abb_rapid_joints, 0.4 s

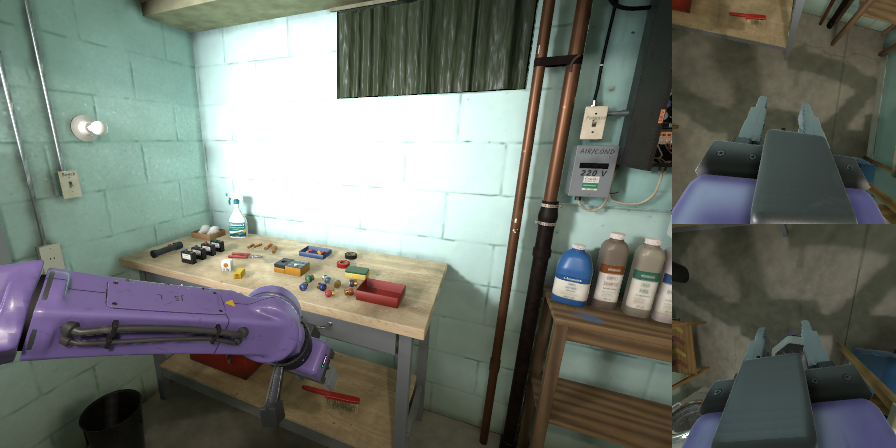R joints 98 41 98 127 -69 -98 105, 425 -34 1015, 38 24 -89, 25 -96 -15, 47. L joints 169 36 15 116 -56 -45 58, 549 272 1066, 58 0 -82, 0 -100 0, 47. Torso joints 699. Base. Head 25 15. Camera 132 40 1465, 88 41 -26, 42 -91 0
T_ROB_R: MoveAbsJ [98.1,41.1,98.4,127.3,-68.7,-98.0,105.3], vmax, fine, tool0;
T_ROB_R: g_MoveTo 46.8;
T_ROB_L: MoveAbsJ [168.9,36.0,15.2,116.4,-55.9,-45.3,57.7], vmax, fine, tool0;
T_ROB_L: g_MoveTo 46.8;
Set_torso [699.4];
Set_base [0.0,0.0,0.0];
Set_head [25.0,15.1];

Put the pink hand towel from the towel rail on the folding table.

T_ROB_R: MoveAbsJ [98.1,41.2,98.4,127.5,-68.7,-97.9,105.4], vmax, fine, tool0;
T_ROB_L: MoveAbsJ [169.0,36.0,15.3,116.5,-55.8,-45.3,57.8], vmax, fine, tool0;
Set_base [116.1,0.5,0.5];
